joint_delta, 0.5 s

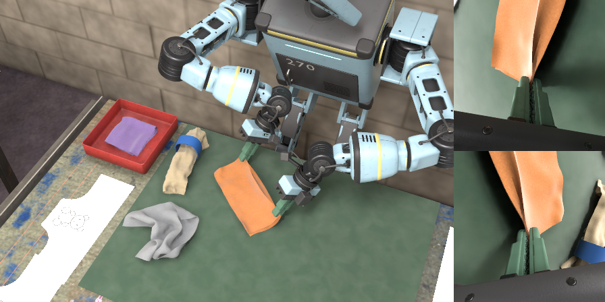R joints 125 17 -107 121 68 -100 56, 438 -94 896, 43 -32 -84, 63 -56 54, 3. L joints 114 36 -96 103 70 -54 -57, 575 72 893, 38 -38 -84, -65 54 -54, 3. Torso joints 395. Base. Camera 1406 369 2158, -58 -31 -75, -44 90 -3

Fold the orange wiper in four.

R500462470503491500547497 L482530494538454521523497 T498 B500500500
